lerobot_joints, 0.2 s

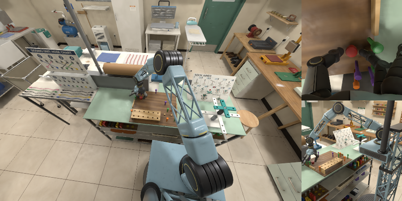R joints -25 62 15 82 -20 39 -31, 694 441 939, 0 0 -100, 18 98 0, 42, tips 0 -35 175, 30 123 158, 0 31 177, -30 123 158. Torso joints 705. Base. Camera 13 216 1847, 58 10 -81, 16 -99 0
{"j1.pos": -25.4, "j2.pos": 61.5, "j3.pos": 14.7, "j4.pos": 81.8, "j5.pos": -20.3, "j6.pos": 39.3, "j7.pos": -30.9, "grip.pos": 28, "thumb_x.pos": 0.0, "thumb_y.pos": -34.7, "thumb_z.pos": 175.3, "index_x.pos": 30.3, "index_y.pos": 123.4, "index_z.pos": 157.8, "middle_x.pos": 0.0, "middle_y.pos": 30.8, "middle_z.pos": 177.3, "ring_x.pos": -30.3, "ring_y.pos": 123.5, "ring_z.pos": 157.8, "t1.pos": 705.4, "forward.pos": 0.0, "left.pos": 0.0, "turn_left.pos": 0.0}

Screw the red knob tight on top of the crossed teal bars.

{"j1.pos": -25.6, "j2.pos": 61.6, "j3.pos": 14.5, "j4.pos": 81.9, "j5.pos": -20.5, "j6.pos": 38.7, "j7.pos": -30.5, "grip.pos": 32, "thumb_x.pos": 0.0, "thumb_y.pos": -37.4, "thumb_z.pos": 175.8, "index_x.pos": 30.3, "index_y.pos": 124.7, "index_z.pos": 157.7, "middle_x.pos": 0.0, "middle_y.pos": 34.9, "middle_z.pos": 177.9, "ring_x.pos": -30.3, "ring_y.pos": 124.5, "ring_z.pos": 156.8, "t1.pos": 705.5, "forward.pos": 0.0, "left.pos": 0.0, "turn_left.pos": 0.0}
